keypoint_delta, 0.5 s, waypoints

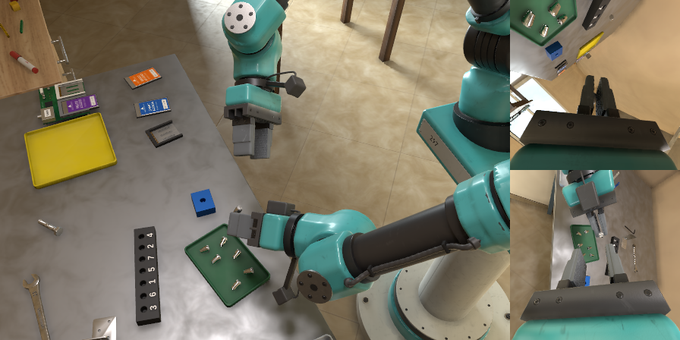R -6 590 539, -4 57 -82, -62 -66 -42, 34. L -29 661 434, -85 34 40, -51 -75 -43, 8. Camera 798, 0 77 64, 100 0 0

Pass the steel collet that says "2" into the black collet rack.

R483523449518500503531495494 L506498500503497508498487507
